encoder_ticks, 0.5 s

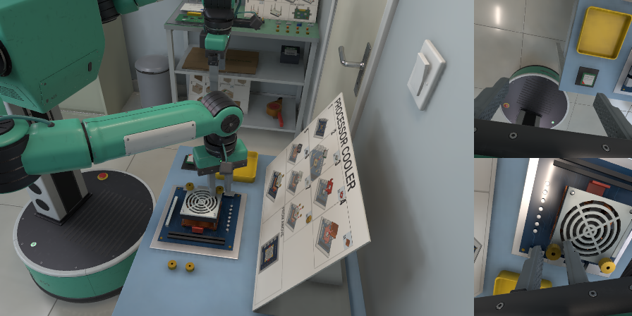R joints 92 30 -95 81 -88 86 -80, 678 -154 78, 1 -1 -100, -75 -66 0, 27. L joints 107 30 -92 100 106 -94 85, 560 94 225, 0 0 -100, 26 -97 0, 110. Torso joints 519. Camera 909 -685 675, -26 71 -66, 93 37 4
3098,2385,966,2975,1045,3030,1142,27,3271,2392,998,3183,3254,981,3012,110,519

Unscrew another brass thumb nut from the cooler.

3104,2386,956,2978,1050,3021,1903,27,3270,2392,998,3183,3254,982,3012,110,520
